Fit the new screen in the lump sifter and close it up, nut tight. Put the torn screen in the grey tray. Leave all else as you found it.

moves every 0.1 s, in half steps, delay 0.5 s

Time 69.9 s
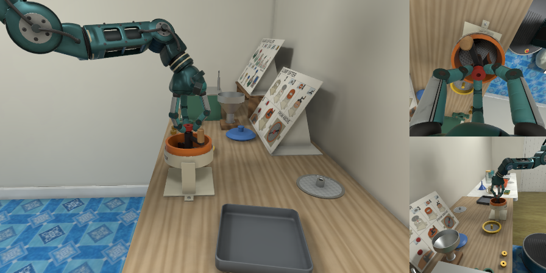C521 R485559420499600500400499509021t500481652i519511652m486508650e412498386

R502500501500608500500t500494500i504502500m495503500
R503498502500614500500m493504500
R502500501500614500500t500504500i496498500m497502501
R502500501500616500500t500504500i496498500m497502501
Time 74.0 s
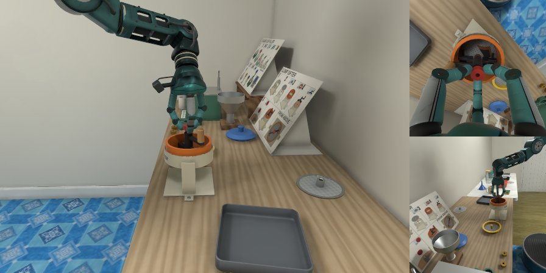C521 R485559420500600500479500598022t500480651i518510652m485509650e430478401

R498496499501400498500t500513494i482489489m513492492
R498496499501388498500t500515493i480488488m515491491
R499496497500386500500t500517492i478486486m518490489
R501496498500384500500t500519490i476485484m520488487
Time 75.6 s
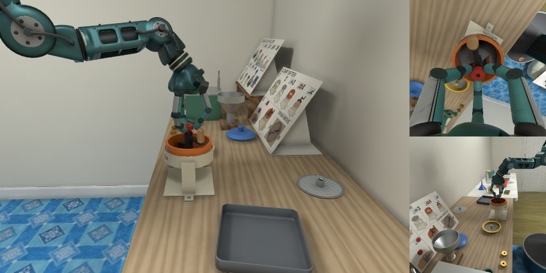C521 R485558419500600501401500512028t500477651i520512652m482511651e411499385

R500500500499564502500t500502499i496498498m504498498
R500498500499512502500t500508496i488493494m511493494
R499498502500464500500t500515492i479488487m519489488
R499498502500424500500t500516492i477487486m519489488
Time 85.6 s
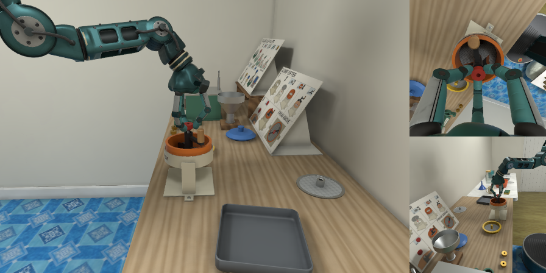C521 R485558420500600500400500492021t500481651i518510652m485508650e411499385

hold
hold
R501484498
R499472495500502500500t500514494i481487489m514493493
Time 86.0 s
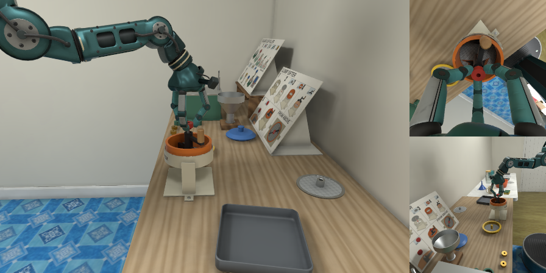C521 R485557420500600499405500469021t500481651i518510652m485508650e410500382

R490462469500512500500t500513494i482488489m513493493
R479458440500520500500i481488489m513493493
R470474416500526500500t500515493i480487488m515492492
R466496402499530502500t500517491i478485486m518491490
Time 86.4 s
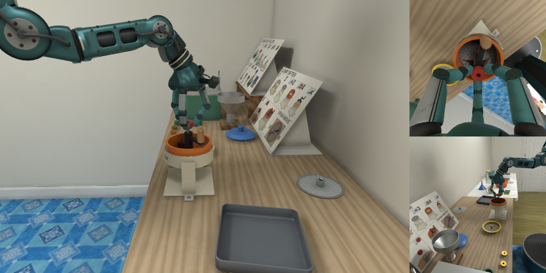C521 R485556420500600500405500469021t500481651i518510652m485508650e410500382

R467522400499530502500t500519490i476484484m520490488
R471542410500528500500t500520490i475483483m521489488
R476562422500528500500i475483483m521489488
R476578429499528502500t501514494i481487489m514493493
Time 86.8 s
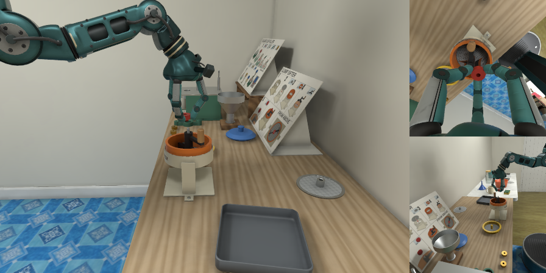C521 R483549413501600500403501476022t500481652i518511652m485509651e407502379

R479586437499526502500t501515493i480486488m515493492
R481588441498524499500i481486488m515493492
R482590443498524499500t501517491i478485486m517491490
R483592449498522499500t501519490i476483484m520490488
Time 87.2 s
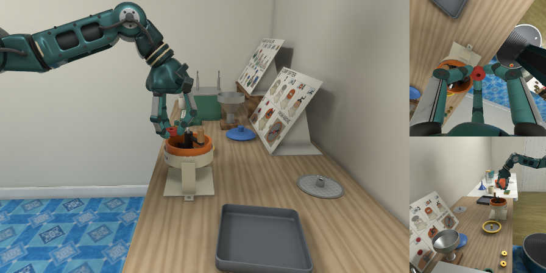C521 R476554391501600501400501500021t500481652i518510652m486508650e397506371

R488596468498516499500t501520489i475483482m521489487
R495592485500510500500t501520490i475483483m521489488
R499576497t501520490i475483483m521489488
R502560501499502497500t501520490i475483483m521490488
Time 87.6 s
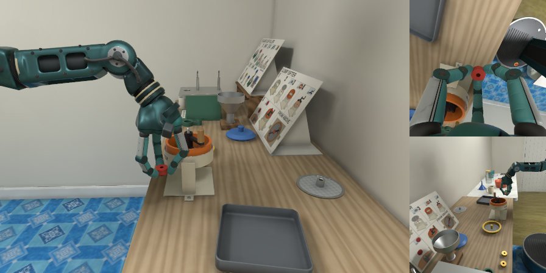C521 R472572378500600500402500519021t500481652i518511652m485508651e391508367

R500538500t501520490i475482483m521490487
R498520499t501520490i475482483m521490487
R500506500500500500500t501517491i478484485m518491489
Rt501514494i482486489m513494493
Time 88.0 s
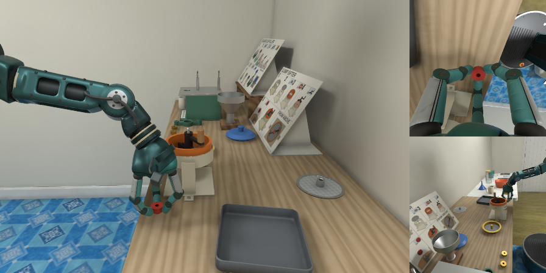C521 R470592371499600500404499530021t500481652i518510652m485508651e393507367

Rt501514494i482486489m513494493
Rt501514494i482486489m514494494
Rt501514493i482486489m514494493
Rt501514493i482486489m514494493
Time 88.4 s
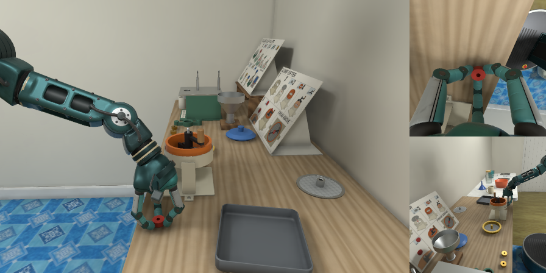C521 R470599371500600500405500530021t500481652i518510652m486508651e398506367

R500502500t501514493i482486489m514494493
R500504500t501514493i482486489m514494493
Rt501515493i481485488m515493492
Rt501517492i478484486m518492490
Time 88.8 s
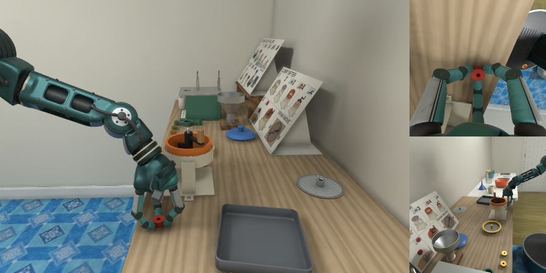C521 R470599372500600500405500530022t500481652i518510652m485509651e398506367

Rt501519490i476482483m520490488
Rt501520489i475482482m521490487
Rt500510496i486490493m511495495
Rt500499500i500500501m500500501
Ri501500500m499501500
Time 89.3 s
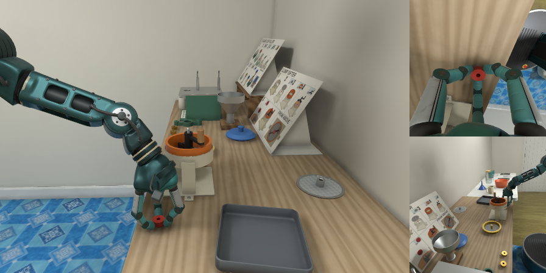C521 R470599372500600500405500530022t500481652i518510652m485509651e398506367

Rt500498500i501501500m499501500
Rt500499500i502501500m498501500
Rt500498500i502501500m498501500
R498504499t500493500i506504500m493504500
Rt500491501i507504501m492505501
Rt500491501i508505501m492505501
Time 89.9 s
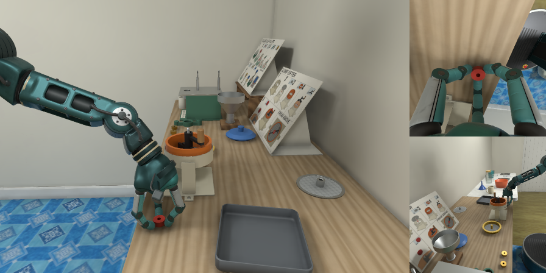C521 R470599372500600500405500530025t500479652i519511652m484509652e398506368

Rt500493501m493504501
R498492499t500495501i506503501
R498472499t500501500i499499500m501499500
R502442504t500512496i486492495m514492495
R505412512500496500500t500520493i475486489m525486489
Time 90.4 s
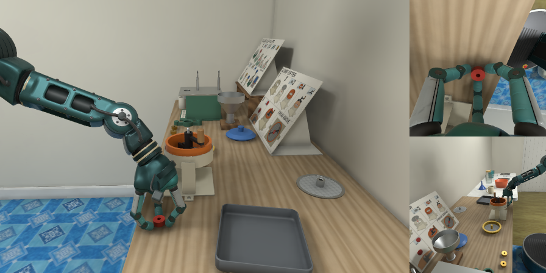C521 R470599372500600500405500530033t500475651i522513651m479512651e398506368

R507396525500492500500t500500501i500500501m499501501
R510394536500490500500
R513398545499488502500
R518402552501486503500
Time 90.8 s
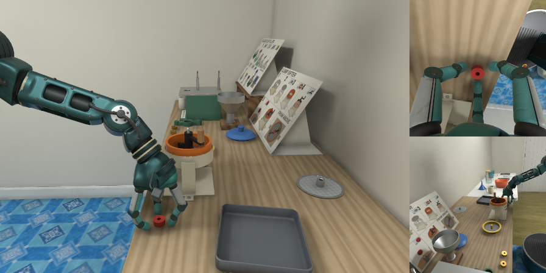C521 R470598372500600500405500530046t500468652i528516652m473515652e396507367

R522404559501484503500
R522406561500484500500
R523424573500482500500
R527452589502480501500
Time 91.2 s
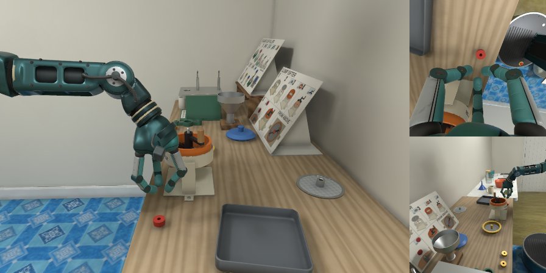C521 R471576376501600500403501526026t500476651i518511650m483510650e390508367

R533478602501480503500
R536492606500478500500
R532500597500480500500
R522506573500486500500
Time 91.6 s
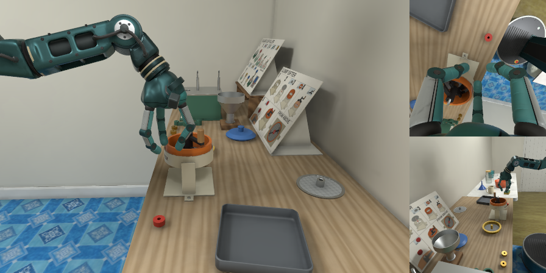C521 R475556388501600500401501515038t500472652i524514652m476514652e395507370

R513506545503492499500
R505502519503496499500
hold
hold
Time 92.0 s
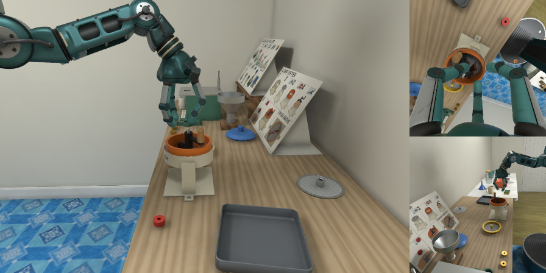C521 R481549409500600500400500500039t500472652i524514652m476514652e406502379

hold
R501522498500498500500
R501544498
R498558499500498500500
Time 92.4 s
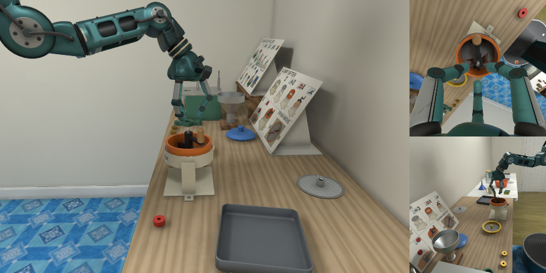C521 R485550420500600500400500492039t500472652i524514652m476514652e411499384

R500558500
R500546500
R500528500
R500512500
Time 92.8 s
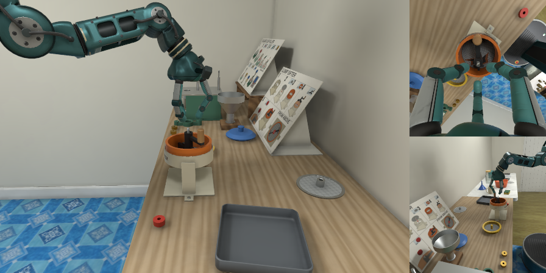C521 R485551419500600500400500492039t500472652i524514652m476514652e411499384

R498504499
hold
Rt500503500i498499500m502499500
Rt500508500i493496500m507496500
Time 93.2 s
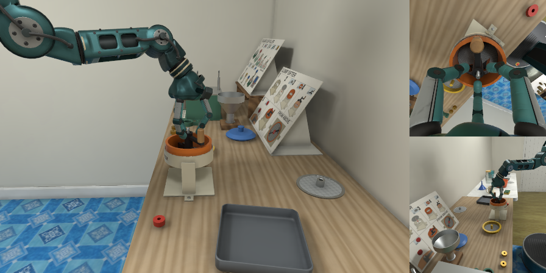C521 R485563419500600500400500491039t500472652i524514652m476514652e411499384

Rt500511500i490494500m510494500
Rt500503499i497498499m503498499
Rt500509496i488493495m512493495
Rt500503500i497498500m503498500
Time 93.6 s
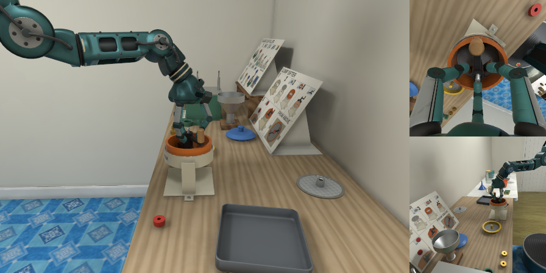C521 R485565419500600500400500491039t500472652i524514652m476514652e411499384

Rt500506499i493496498m507496498
Rt500513494i484491491m515491491
Rt500520488i475486482m525486482
Rm524486483
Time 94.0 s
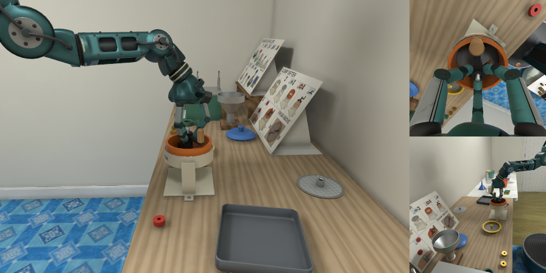C521 R485565419500600500400500491022t500481652i517510652m483510652e411499384

Ri476486484
R501490498t500518490m523487485
R501476498
R500452500
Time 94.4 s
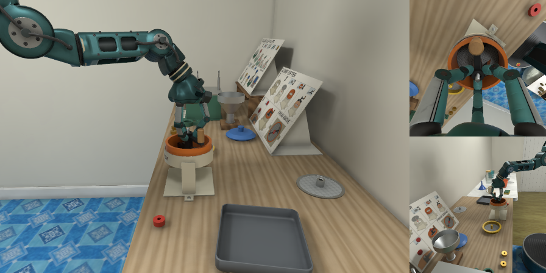C521 R485564419500600500400500491018t500483652i515509652m485509652e411499384

R500428500
R500414500
R500414500
R500428500
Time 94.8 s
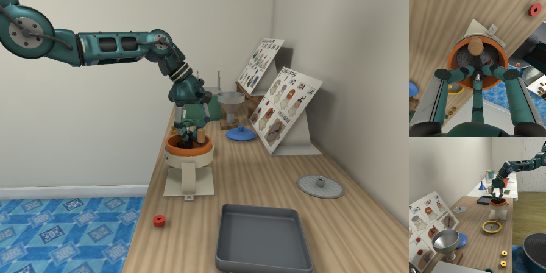C521 R485564419500600500400500491016t500484651i515509651m486508651e411499384

R500448500
R502472501
hold
hold
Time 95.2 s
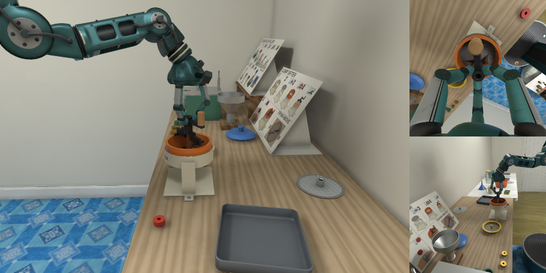C521 R485550419500600500400500491016t500484651i515509651m486508651e410499384

hold
R498500476500504500500
R495500449500510500500
R491500419500518500500
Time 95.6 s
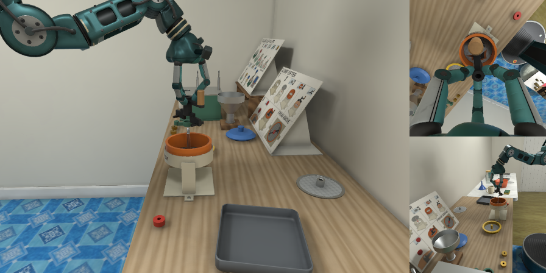C521 R485539419500600500400500491016t500484651i515509651m486508651e412498385

R489502399500522500500
R489518392500524500500
R488534396500526500500
R490548402497526501500
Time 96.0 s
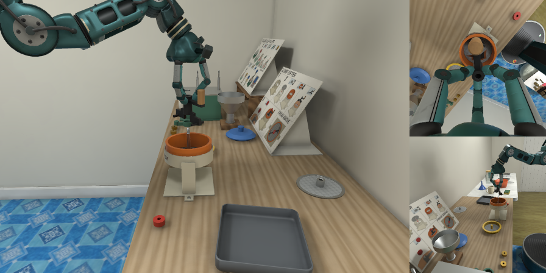C521 R485539418500600500400500492016t500484651i515509651m486508651e412498384

R490556404497526501500
R492558405498526499500
R491558404500526500500
R491558404500526500500
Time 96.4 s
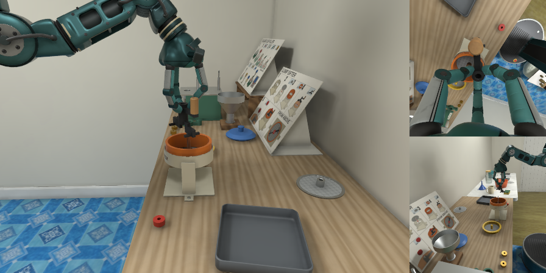C521 R483540398500600501400500507016t500484651i515509651m486508651e407502376

R490560406498526499500
R490562409498524499500i476486483m523488485
R492566414498522499500
R494576439498518499500
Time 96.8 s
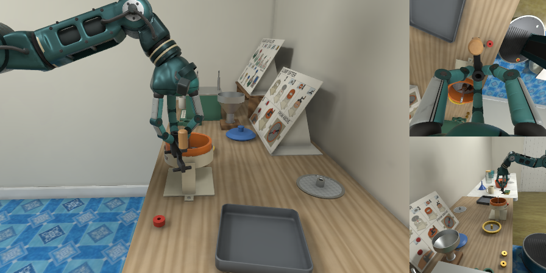C521 R481552377500600500403500526016t500484651i515509651m486508651e400505369

R498584464498510499500m523488485
R499576486m523488485
R499562497m523488485
R501540503m523488485
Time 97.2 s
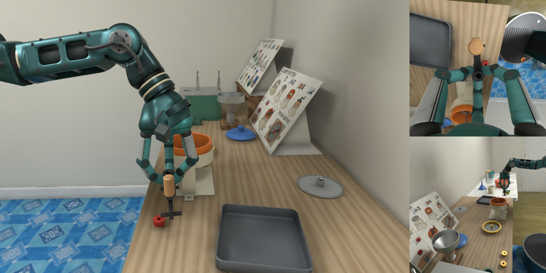C521 R479565357500600501410499543016t500484651i515509651m486508651e397506364

R501520503m523488485
Rm523488485
R500502500m523488485
Rm523489485
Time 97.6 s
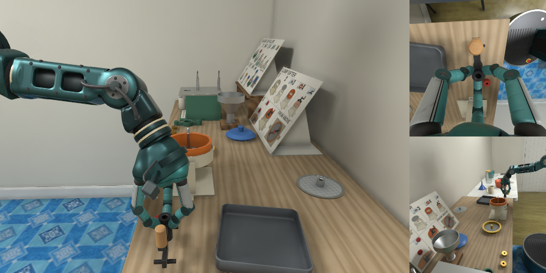C521 R478581348499600501414499551016t500484651i515509651m486508651e400506362

Rm523489485
Rt500513493i481489488m518491489
Rt500505498i493496497m506497497
Rt500499500i501500500m499500500
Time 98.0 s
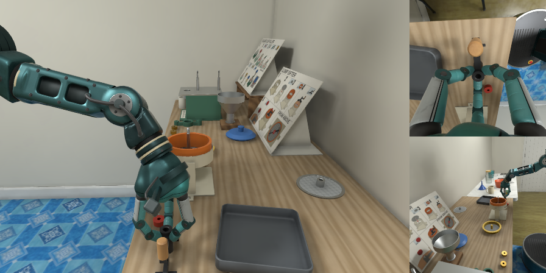C521 R478587348500600500414500551016t500484651i515509651m486508651e402505362

Rt500499500
Rt500498500i501501500m499501500
Rt500498500i501501500m498501500
Rt500494500i505503500m495503500
Rt500492500i507504500m493504500
Rt500493501i506503501m494504501
hold
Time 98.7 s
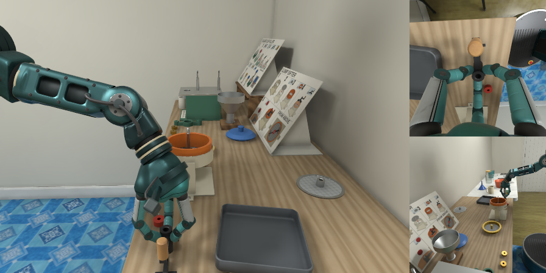C521 R478587348500600500414500551020t500482652i517510652m484509651e402505362

R500496500
R500476500
R500454500
R499442502
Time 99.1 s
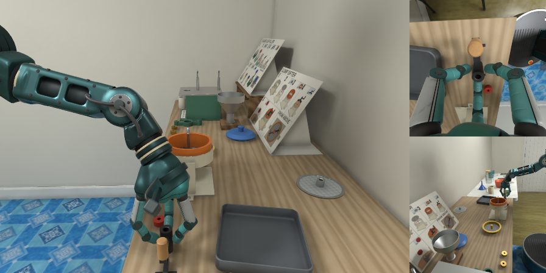C521 R478587348500600500414500551033t500475652i522513652m479512651e402505362

R496440500t500497500i502501500m497502500
R484434495500504500500t500492500i507504500m492504500
R468428491500506500500t500486500i512507500m488507500
R448432486499508502500t500483500i515509500m485509500
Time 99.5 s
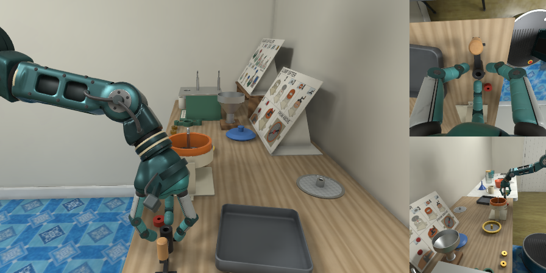C521 R478584348500600500414500551038t500473652i524514652m477513652e401505362

R432440482501510503500t500482500i516509500m484509500
R424444479502510501500t500482500i517510500m483510500
R428448481500510500500t500482500i517510500m483510500
R440458484499510502500t500482500i517510500m483510500
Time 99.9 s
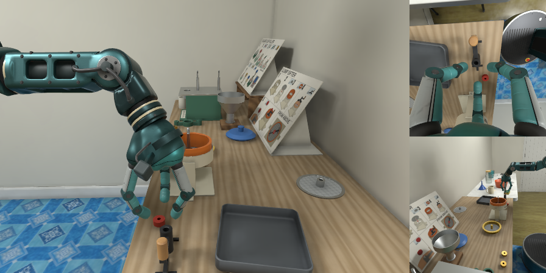C521 R476570348501600500415501552047t500468653i527516653m473516652e396507362

R458472489t500482500i516509500m484509500
R478486494501504503500t500483500i516509500m484509500
Rt500486500i513508500m487507500
Rt500491499i508505499
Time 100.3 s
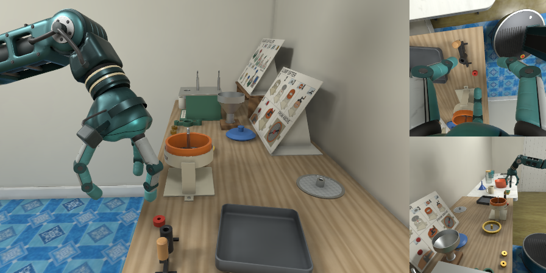C521 R462557344501600500418501558090t500446653i546527653m454527653e384508363

hold
Rt500499500
hold
hold
